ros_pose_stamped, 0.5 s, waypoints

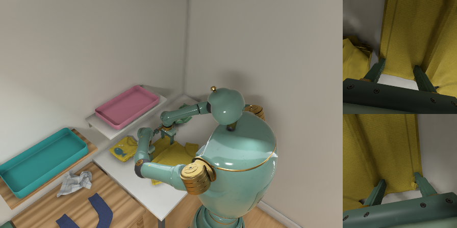R 538 -123 796, 2 0 -100, 100 0 2, 68. L 542 69 795, 3 0 -100, -100 0 -3, 68. Base. Camera -252 766 2106, 48 -56 -67, -75 -66 1
right_pose: {position: {x: 0.5381, y: -0.1228, z: 0.7956}, orientation: {x: 0.709, y: 0.705, z: 0.006, w: 0.009}}
right_gripper: {position: 0.0682}
left_pose: {position: {x: 0.5415, y: 0.0690, z: 0.7955}, orientation: {x: -0.706, y: 0.708, z: -0.010, w: 0.009}}
left_gripper: {position: 0.0680}
base: {forward: 0.0000, left: 0.0000, turn_left: 0.000}

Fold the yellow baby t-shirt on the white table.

right_pose: {position: {x: 0.5309, y: -0.1230, z: 0.7951}, orientation: {x: 0.709, y: 0.705, z: 0.007, w: 0.009}}
right_gripper: {position: 0.0833}
left_pose: {position: {x: 0.5334, y: 0.0694, z: 0.7939}, orientation: {x: -0.706, y: 0.708, z: -0.010, w: 0.009}}
left_gripper: {position: 0.0829}
base: {forward: 0.0001, left: 0.0000, turn_left: 0.000}
